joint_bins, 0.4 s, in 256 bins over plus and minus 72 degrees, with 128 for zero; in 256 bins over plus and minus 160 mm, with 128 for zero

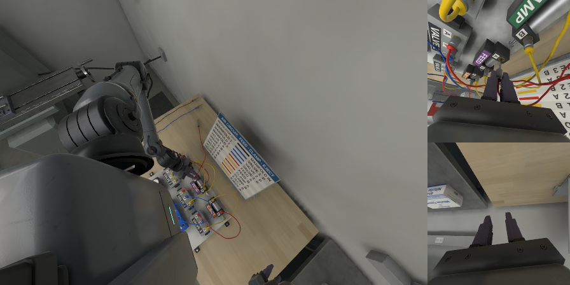R joints -49 22 -5 130 7 -38 4, 299 -276 216, 68 1 -73, -18 97 -16, 31. L joints 15 66 -113 114 34 -19 32, 132 220 107, 39 -43 -82, 73 69 -1, 12. Torso joints 737. Base. Head 68 69. Camera 181 52 964, 14 34 -93, 93 -37 0

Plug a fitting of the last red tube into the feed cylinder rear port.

128 128 128 128 128 128 128 83 128 127 128 126 128 129 129 0 128 128 128 128 128 128
